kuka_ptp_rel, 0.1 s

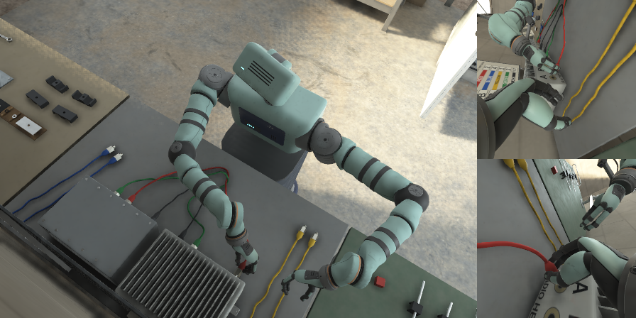R joints 99 8 -53 64 -136 75 137, 573 203 56, 34 -2 -94, 5 100 0, 14, tips 13 25 104, 20 51 105, 5 51 105. L joints 83 101 -65 97 -64 60 79, 568 372 106, 48 7 -88, -14 99 0, 34, tips 13 -16 105, 20 -62 106, 5 -63 106. Torso joints 138. Base. Camera 877 270 1141, -49 -22 -85, -54 84 9

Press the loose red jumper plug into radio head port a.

R: PTP_REL {A1 0.35, A2 -0.04, A3 -0.15, A4 -0.67, A5 0.61, A6 -0.28, A7 -0.33}
R: GRIP(0.0)
L: GRIP(33.6)
